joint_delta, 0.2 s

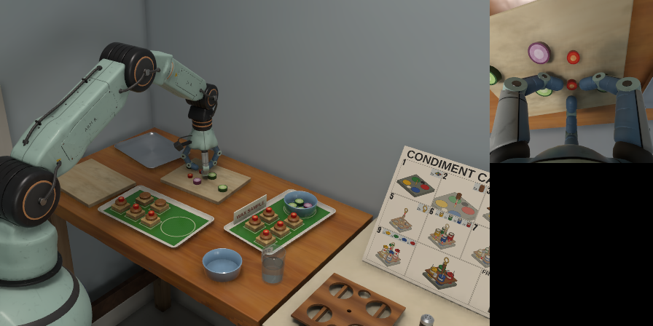R joints -6 50 66 -1 55 -42, 607 67 819, 0 0 -100, 66 75 0, 28, tips 0 -22 132, 19 11 132, -19 11 132. Torso joints 236. Base. Camera -535 -900 1663, 72 51 -48, 59 -81 3

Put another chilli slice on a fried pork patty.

R500504501500494500501t500500500i500501500m500500500
